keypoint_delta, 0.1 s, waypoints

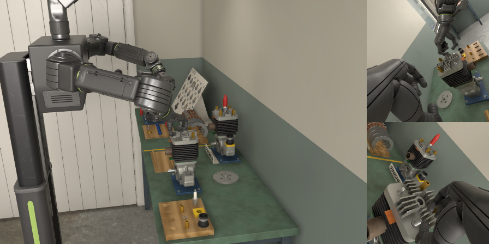R -28 546 1382, 12 99 10, 75 -16 64, 10, tips 14 23 90, 15 55 91, 5 37 62, -8 34 55, -18 33 49. L -83 463 1632, 17 95 -26, -51 31 80, 18, tips 14 -18 90, 14 -60 91, 5 -36 62, -8 -34 55, -18 -32 50. Base. Camera 776, -1 34 94, 100 2 0

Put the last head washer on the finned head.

R500492500496501498502499503t500499500i500500500m500500500r500499501l500500500 L501500499496502504501499497t500500500i500501500m500500500r500500500l501500500 B500500500
